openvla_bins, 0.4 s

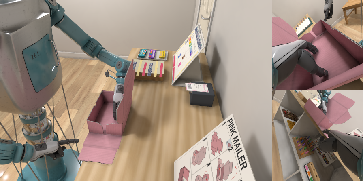R -312 281 882, 28 70 65, 83 -52 21, 0, tips 26 83 87, 27 144 97, 5 40 64. L -90 102 1056, -6 84 55, 6 -54 84, 80, tips 14 1 124, 21 -94 125, 5 -94 125. Base. Camera 1489, 1 -83 -56

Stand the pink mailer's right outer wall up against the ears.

153 138 142 135 143 125 0 128 128 128 128 128 128 128 128 128 127 127 127 128 92 151 215 128 128 128 128 128 128 128 128 128 128 128 128
